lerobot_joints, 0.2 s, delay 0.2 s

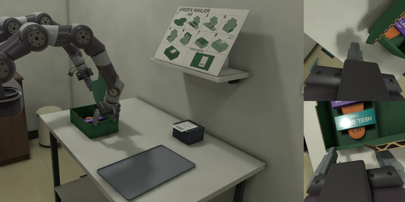R joints 6 52 25 76 46 40 -135, 498 -130 89, 0 47 -88, 100 0 0, 93. L joints 13 54 14 72 44 37 -108, 596 213 146, 26 -37 -89, -86 -51 -4, 0. Torso joints 770. Base. Camera -78 -1215 632, 59 74 -33, 79 -61 5
{"right_j1.pos": 6.0, "right_j2.pos": 52.2, "right_j3.pos": 24.8, "right_j4.pos": 76.2, "right_j5.pos": 46.3, "right_j6.pos": 40.1, "right_j7.pos": -135.4, "right_grip.pos": 99, "left_j1.pos": 12.6, "left_j2.pos": 54.3, "left_j3.pos": 14.3, "left_j4.pos": 71.8, "left_j5.pos": 44.2, "left_j6.pos": 37.1, "left_j7.pos": -108.1, "left_grip.pos": 0, "t1.pos": 770.0, "forward.pos": 0.0, "left.pos": 0.0, "turn_left.pos": 0.0}

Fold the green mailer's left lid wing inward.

{"right_j1.pos": 5.5, "right_j2.pos": 53.3, "right_j3.pos": 24.9, "right_j4.pos": 75.6, "right_j5.pos": 46.1, "right_j6.pos": 39.0, "right_j7.pos": -135.0, "right_grip.pos": 100, "left_j1.pos": 9.3, "left_j2.pos": 51.9, "left_j3.pos": 20.0, "left_j4.pos": 72.0, "left_j5.pos": 61.1, "left_j6.pos": 36.3, "left_j7.pos": -121.9, "left_grip.pos": 0, "t1.pos": 769.2, "forward.pos": 0.0, "left.pos": 0.0, "turn_left.pos": 0.0}
